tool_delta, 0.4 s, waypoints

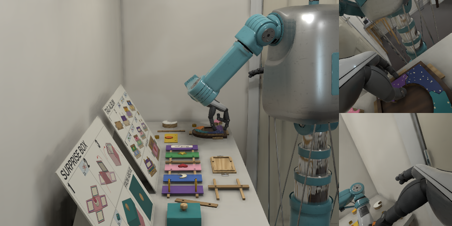R 393 324 1967, -89 35 -29, -38 -24 89, 96, tips 15 -12 123, 21 106 124, 4 106 125. L 212 525 1877, 3 99 -17, -100 3 3, 18, tips 15 -25 124, 15 -70 125, 7 -45 63. Base. Camera 552, 0 24 97, 100 2 0

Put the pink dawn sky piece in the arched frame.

R500500500 L501500493500500500503t500502500i500499500m500501509 B500500500
